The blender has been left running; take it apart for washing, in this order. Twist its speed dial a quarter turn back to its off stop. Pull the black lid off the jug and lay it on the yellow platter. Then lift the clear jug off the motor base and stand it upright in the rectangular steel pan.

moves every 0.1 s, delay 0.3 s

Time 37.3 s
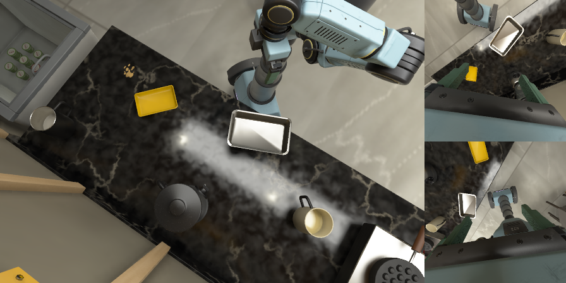C578 R497648396500600500479500598110e527634452 L528657337500600500521500402110e597632324

R500479500e500479501 L500480500e500479500
R499478500e501479500 L500479500e500479500
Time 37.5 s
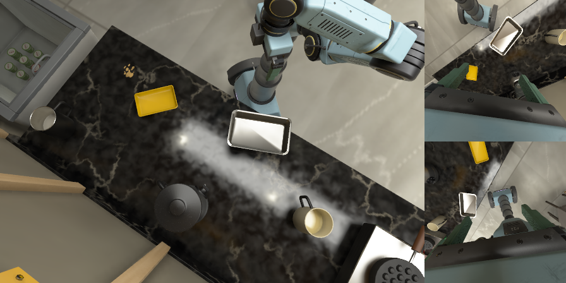C578 R498643396500600500479500598110e527629452 L528653337501600500521500402110e597628324

R500478500e501478500 L500478500e500478500
R500480500e498479501 L500479500e500479500
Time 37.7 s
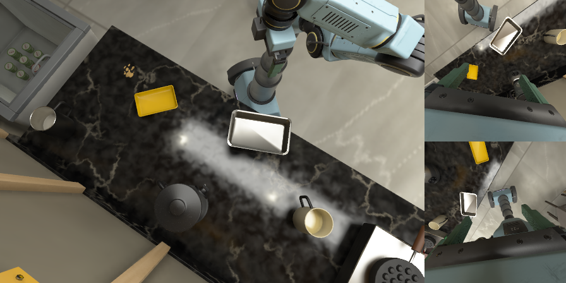C578 R498638396500600500479500598110e527624452 L528648337501600500521500402110e597623324

R500483500e492480505 L500483500e501480499
R500489500e493483508 L500490500e502485498
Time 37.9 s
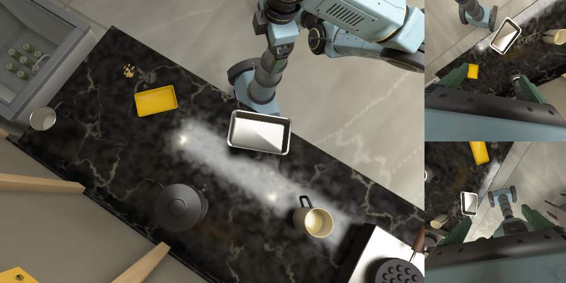C578 R497633396500600500479500598110e527619452 L528643337501600500521500402110e597618324

Re497491505 L500496500e501493498
hold
